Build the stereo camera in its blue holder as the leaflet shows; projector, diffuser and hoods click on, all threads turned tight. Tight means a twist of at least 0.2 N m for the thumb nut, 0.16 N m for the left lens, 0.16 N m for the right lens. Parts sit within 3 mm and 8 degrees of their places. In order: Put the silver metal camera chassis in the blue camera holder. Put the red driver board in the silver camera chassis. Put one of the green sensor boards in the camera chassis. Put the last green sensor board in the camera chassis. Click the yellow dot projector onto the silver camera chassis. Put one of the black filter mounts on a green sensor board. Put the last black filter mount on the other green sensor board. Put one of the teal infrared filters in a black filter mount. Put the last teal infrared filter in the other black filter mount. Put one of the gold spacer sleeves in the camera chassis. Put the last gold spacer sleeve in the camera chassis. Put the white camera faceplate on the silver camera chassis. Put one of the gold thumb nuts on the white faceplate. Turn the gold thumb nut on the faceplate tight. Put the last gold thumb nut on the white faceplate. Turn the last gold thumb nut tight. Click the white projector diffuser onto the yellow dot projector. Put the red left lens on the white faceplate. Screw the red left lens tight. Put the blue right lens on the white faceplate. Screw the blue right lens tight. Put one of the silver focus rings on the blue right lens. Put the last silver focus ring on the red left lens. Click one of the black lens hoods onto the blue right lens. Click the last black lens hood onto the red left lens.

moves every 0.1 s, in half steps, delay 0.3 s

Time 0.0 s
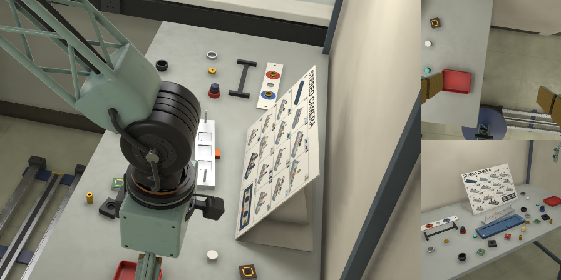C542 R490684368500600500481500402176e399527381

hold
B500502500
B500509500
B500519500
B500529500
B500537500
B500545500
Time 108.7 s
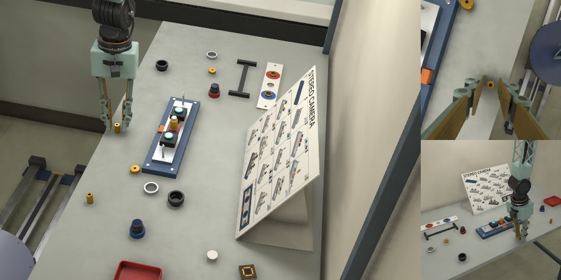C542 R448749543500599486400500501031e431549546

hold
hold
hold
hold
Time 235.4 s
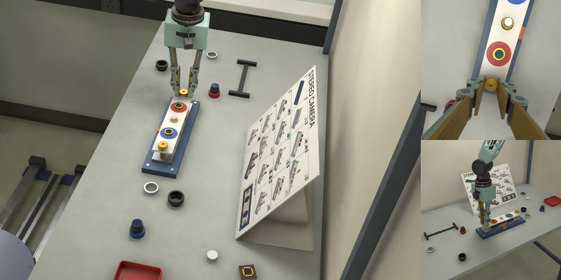C542 R495735571500600500400500507025e436552543

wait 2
R500486500500498500506
R500472494
R504458466
R511458435
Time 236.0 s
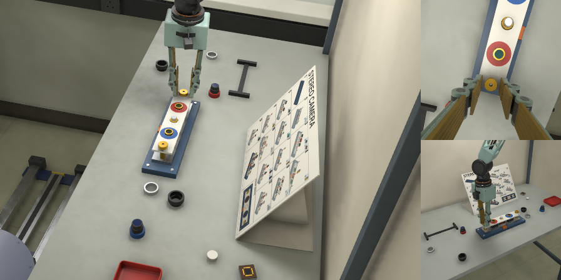C542 R495735571500600500400500507036e436552543

R518468407
R517484395
R519498388
R519498388499498501500
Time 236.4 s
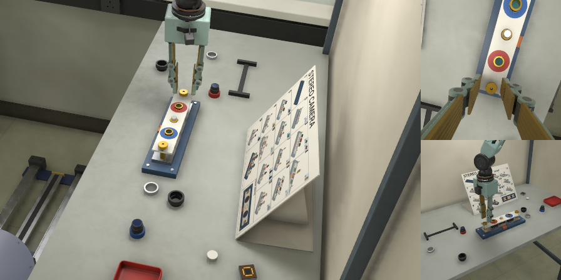C542 R496728564500600500400500506042e433547538

R520500389
R519500388
R517500389
R517500389496498498500
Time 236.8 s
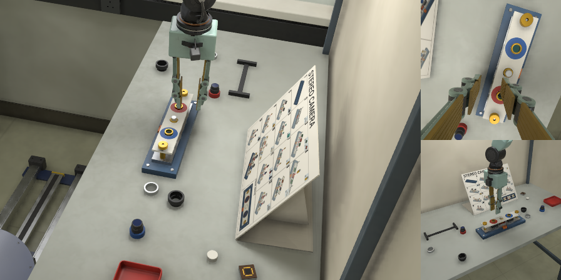C542 R500725542500600501400500505042e435544523

R517502389
R519502390
R520502389
R519502388497498500500
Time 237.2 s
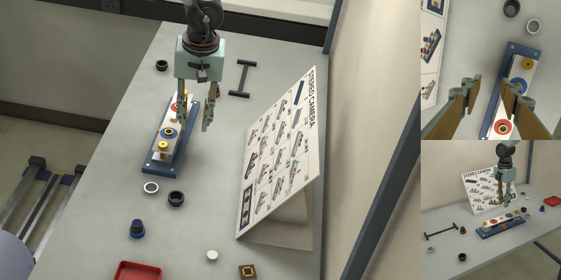C542 R504725519500600501400500504042e438544508

R519500388
R519500388
R519500390
R520500389
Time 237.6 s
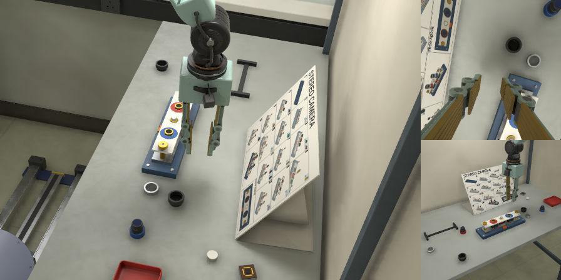C542 R508726496500600501400500503042e440545494

R520500389
R517502389497498500500
R517506389
R519512390
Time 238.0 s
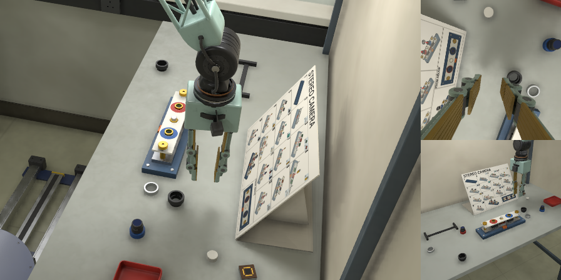C542 R513725473500600502400500503042e441547479

R518532399496500498500
R517552409
R511568435496498498500
R506570462
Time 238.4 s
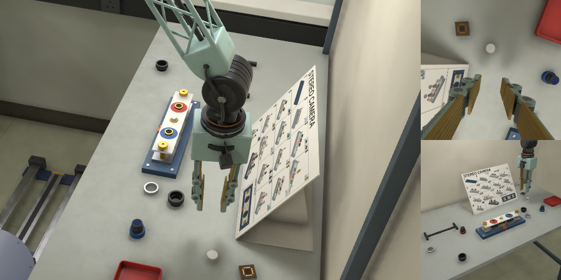C542 R516727450499600502400499502042e443551465

R503556486
R502536496
hold
R501504501
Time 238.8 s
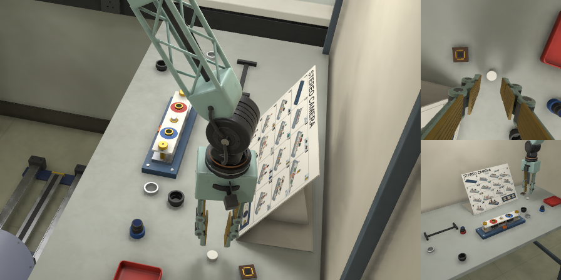C542 R519739435499600502400499501042e449562455

hold
hold
R499510501
R496520501
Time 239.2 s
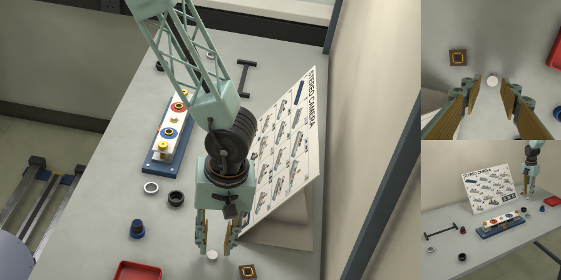C542 R519743435500600500400500501042e451564455

R496532501
R494534500
R497530500
R500522500
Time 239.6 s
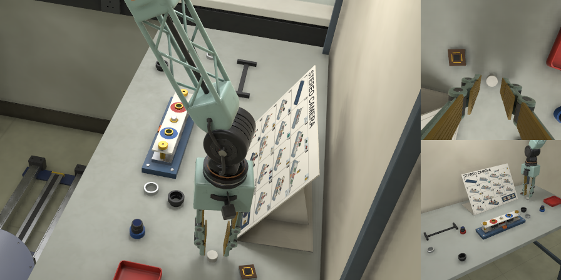C542 R519745435500600500400500501042e452565455

R500510500
hold
hold
R500498500500502500460
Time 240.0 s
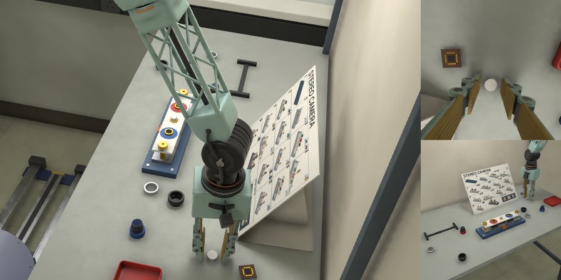C542 R518751435500600500400500501042e455569454

R500500500500502500460
R500500500500500500460
R500500500500500500465
hold
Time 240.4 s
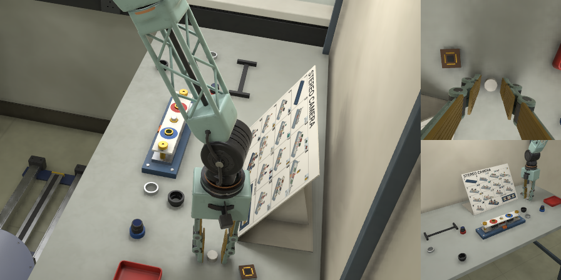C542 R518752435500600500400500501042e455569454

hold
hold
hold
hold
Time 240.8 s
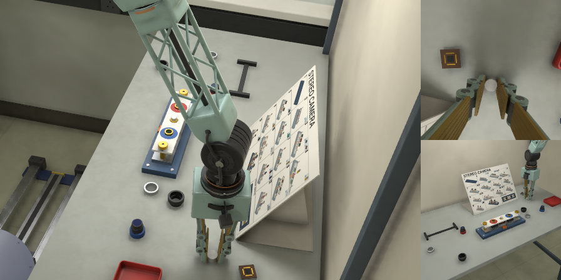C542 R518752435500600500400500502024e454569454

hold
R500488500
R499472501
R498444507
R498422513500500503500
R493406528
R488404546500500506500
R482422569500500506500
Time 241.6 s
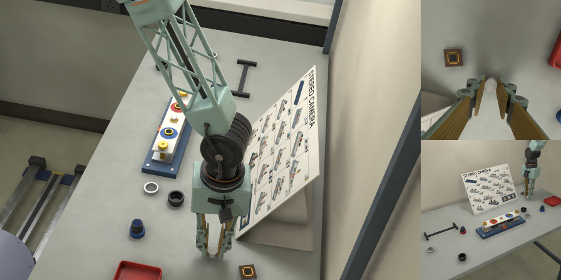C542 R518746435501600500400501502024e452565455

R478444588501500507500
R475472602
R473488609503500506500
R471498613503500506500
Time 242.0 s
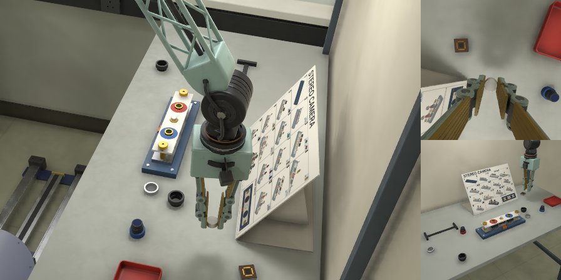C542 R515727444499600499400499502024e443552463

R473502612
R473502612503500506500
R471500611
R471500611504500504500
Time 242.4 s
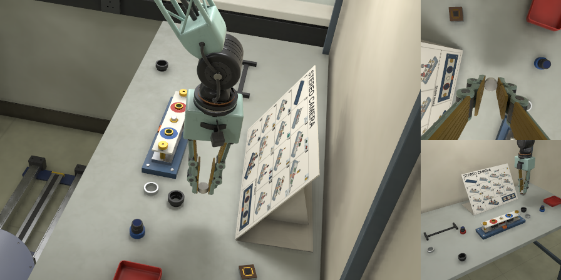C542 R511723463497600499400497502024e440546477

R471502611504500504500
R470502612504500504500
R471502611504500504500
R471500611504500504500
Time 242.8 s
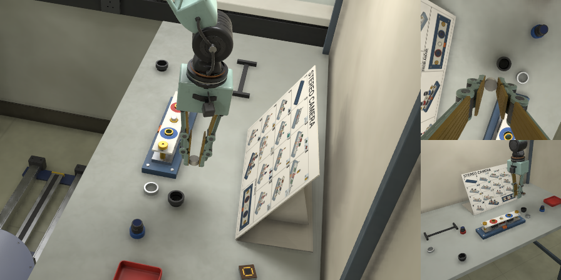C542 R504723489495600498400495502024e439543491

R473502612504500504500
R471504611503500506500
R471510608
R478518597504500504500
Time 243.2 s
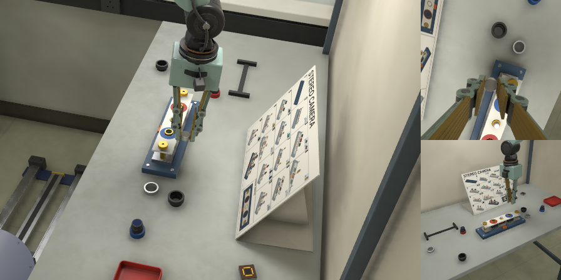C542 R499723509493600499400493502024e437542505

R481524580
R488528549
R495526524
R498516507
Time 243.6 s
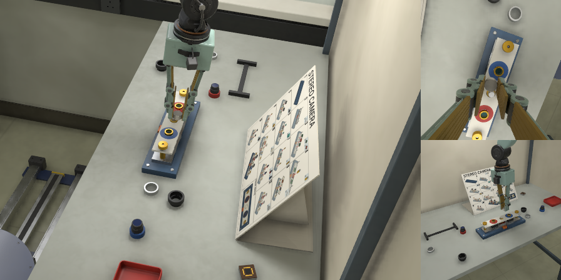C542 R492725533490600498400490501024e435543519

hold
R500500500
hold
hold
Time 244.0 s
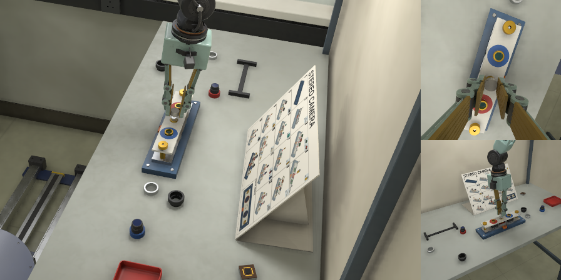C542 R490730540489599499401489501024e438547523

hold
R500502500
R501506501
R503510503
R503512503
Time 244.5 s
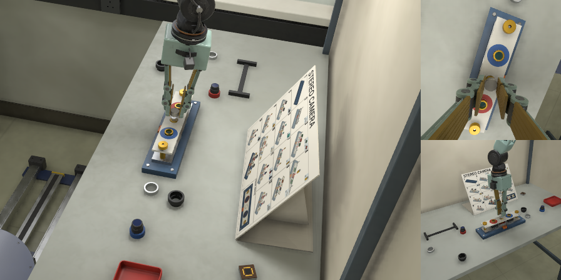C542 R490730540489599500401489501024e438546523

R500510500
R500508500500500500500
R500506500
R497504500
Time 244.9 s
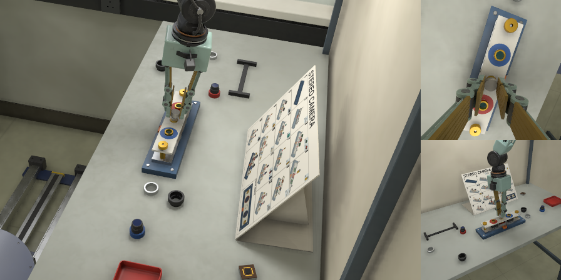C542 R491731541489599500401489501024e439548524

hold
R494502500
R497502500499500499500
R497502500499500493500
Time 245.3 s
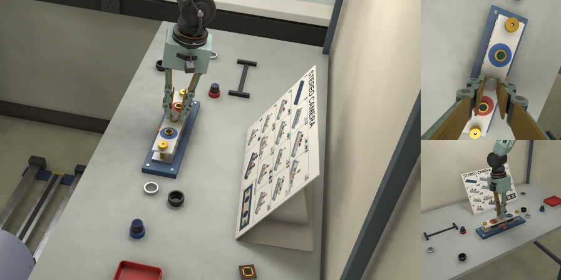C542 R491733541489599500401489501024e439549524

R499502501499500487500
R497504500499500484500
R500506500501500486500
R500508500
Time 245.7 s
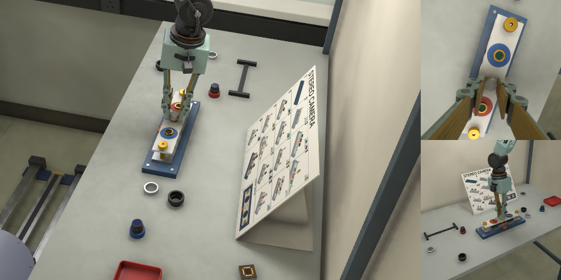C542 R490733541491600500400491502024e439548524

R500510500
R500512500
R500514500
R500516500
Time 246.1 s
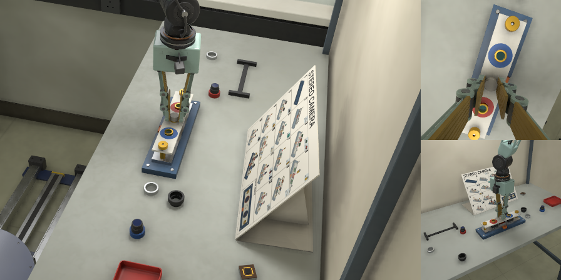C542 R490734541500600500400500501024e436546525

R500514500
hold
hold
R500508500
R500504500500500500510
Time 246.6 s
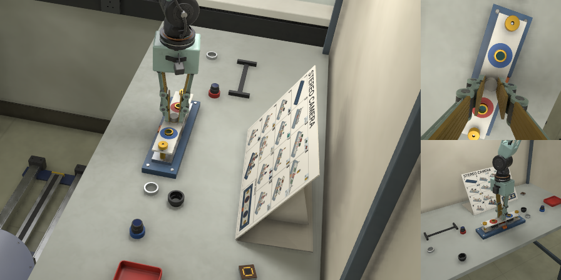C542 R490735541500600500400500501024e437546525

R500502500
hold
hold
hold
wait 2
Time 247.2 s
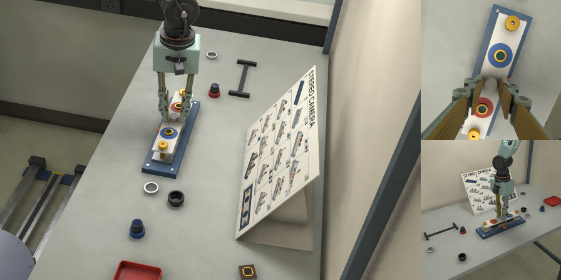C542 R490735541500600500400500501035e437546525

hold
R500488500
R503474503500498500519
R509456516500490500500
R521448535500480500500
R534458561500472500500
R548476581500466500500
